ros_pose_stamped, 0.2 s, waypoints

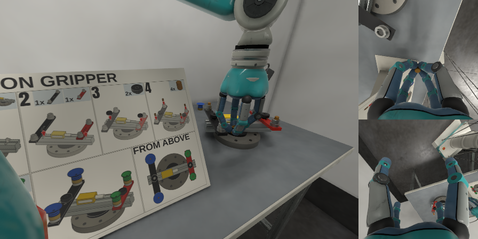R 492 -310 360, 0 0 -100, 0 100 0, 126, tips 0 -73 123, 72 0 123, 0 72 123, -72 0 123. L 423 137 146, 1 0 -100, 52 -85 1, 7, tips 0 9 123, 11 0 123, 0 -11 122, -10 0 123. Base. Head 41 25. Camera 145 61 288, 68 60 -43, 66 -75 0
right_pose: {position: {x: 0.4917, y: -0.3104, z: 0.3596}, orientation: {x: 0.000, y: -1.000, z: -0.001, w: 0.001}}
right_gripper: {position: 0.1261}
right_thumb: {thumb_x: 0.0000, thumb_y: -0.0726, thumb_z: 0.1232}
right_index: {index_x: 0.0724, index_y: 0.0000, index_z: 0.1233}
right_middle: {middle_x: 0.0000, middle_y: 0.0724, middle_z: 0.1233}
right_ring: {ring_x: -0.0724, ring_y: 0.0000, ring_z: 0.1233}
left_pose: {position: {x: 0.4227, y: 0.1372, z: 0.1460}, orientation: {x: 0.963, y: 0.269, z: 0.002, w: 0.003}}
left_gripper: {position: 0.0071}
left_thumb: {thumb_x: 0.0000, thumb_y: 0.0092, thumb_z: 0.1227}
left_index: {index_x: 0.0106, index_y: 0.0000, index_z: 0.1226}
left_middle: {middle_x: 0.0000, middle_y: -0.0113, middle_z: 0.1224}
left_ring: {ring_x: -0.0097, ring_y: 0.0000, ring_z: 0.1228}
base: {forward: 0.0000, left: 0.0000, turn_left: 0.000}
head: {pan: 0.722, tilt: 0.440}

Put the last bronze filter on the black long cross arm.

right_pose: {position: {x: 0.4917, y: -0.3102, z: 0.3597}, orientation: {x: 0.000, y: -1.000, z: -0.001, w: 0.001}}
right_index: {index_x: 0.0723, index_y: 0.0000, index_z: 0.1233}
right_ring: {ring_x: -0.0723, ring_y: 0.0000, ring_z: 0.1233}
left_pose: {position: {x: 0.4628, y: 0.1671, z: 0.1556}, orientation: {x: 0.963, y: 0.269, z: 0.004, w: 0.002}}
left_gripper: {position: 0.0000}
left_thumb: {thumb_x: 0.0000, thumb_y: 0.0023, thumb_z: 0.1191}
left_index: {index_x: -0.0009, index_y: 0.0000, index_z: 0.1161}
left_middle: {middle_x: 0.0000, middle_y: 0.0005, middle_z: 0.1164}
left_ring: {ring_x: 0.0020, ring_y: 0.0000, ring_z: 0.1162}
base: {forward: 0.0001, left: 0.0000, turn_left: 0.000}
